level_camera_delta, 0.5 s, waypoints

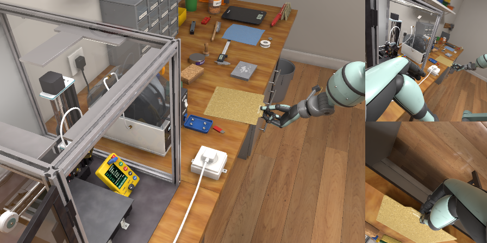R 304 809 982, -94 -4 35, -4 100 1, 0, tips 15 42 123, 24 51 126, 6 51 124, -10 41 58. L 24 509 186, 67 65 36, 46 2 -89, 96, tips 15 12 123, 21 -106 124, 4 -106 125, -13 -107 122. Camera 812, 0 66 75, 100 0 0

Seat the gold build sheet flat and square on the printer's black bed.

R507459451507502517500t507542471i492476486m498480486r500501498 L500500499500500500500t500500500
